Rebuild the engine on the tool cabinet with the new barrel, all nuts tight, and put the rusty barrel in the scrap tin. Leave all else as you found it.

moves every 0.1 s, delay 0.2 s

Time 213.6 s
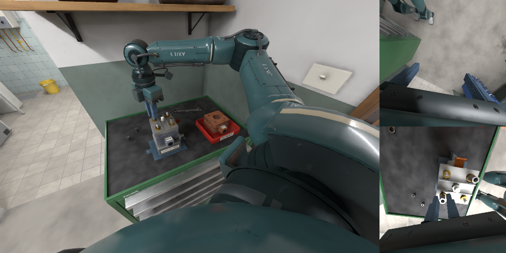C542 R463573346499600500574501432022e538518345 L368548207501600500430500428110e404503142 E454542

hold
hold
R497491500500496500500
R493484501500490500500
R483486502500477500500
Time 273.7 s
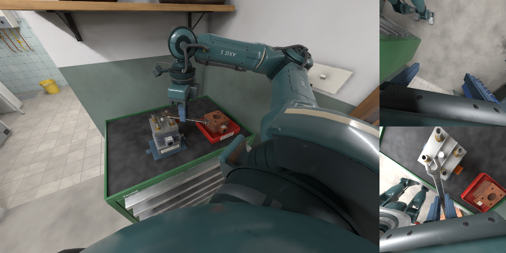C542 R494565331499600501523500597012e567526340 L368548207501600499430500428110e404502142 E454542

R498516500
R499509500
hold
R500500500
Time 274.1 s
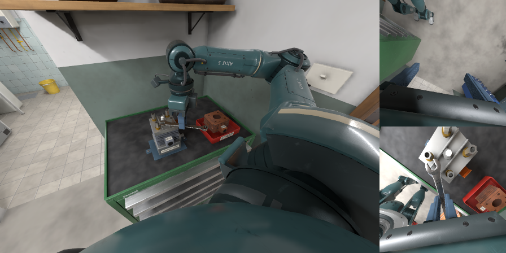C542 R493572330499600500520500598012e566528341 L368548207501600499430500428110e404502142 E454542

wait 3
R497500500500501499500
R494500500500502499500
R492500500
R492500499
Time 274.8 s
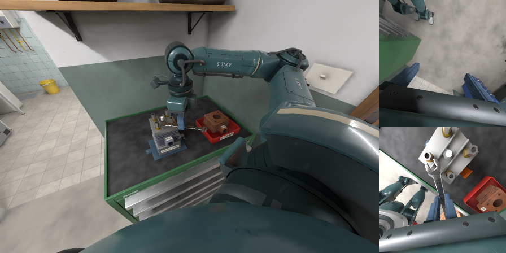C542 R491572330500600500522500598012e565527341 L368548207501600500430500428110e404502142 E454542

R492500499
R493499499
R496499500
hold
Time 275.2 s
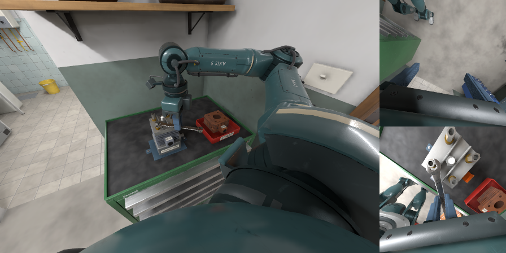C542 R488572330500600500522500597012e562527342 L368548207501600500430500428110e404502142 E454542

R500500500
hold
R499500498500502500500
R498500493499510500500e498495500
R496500487499519500500
